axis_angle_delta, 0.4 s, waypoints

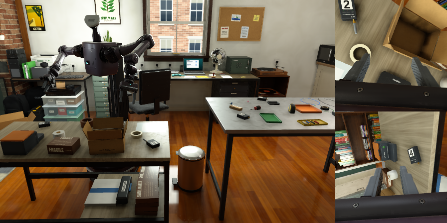R 467 -166 233, 67 59 -44, -33 -30 -90, 30. L 273 641 257, 40 26 -88, 88 -39 28, 74. Base. Camera 1158 1778 710, -70 -63 -34, -67 74 1

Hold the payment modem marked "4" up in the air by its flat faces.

right position: 0.0 0.0 0.0; rotation: 0.45 -0.89 0.04 0.1
left position: 6.8 -13.8 -6.6; rotation: 0.24 -0.10 -0.97 19.3
base: 0.0 0.0 0.0
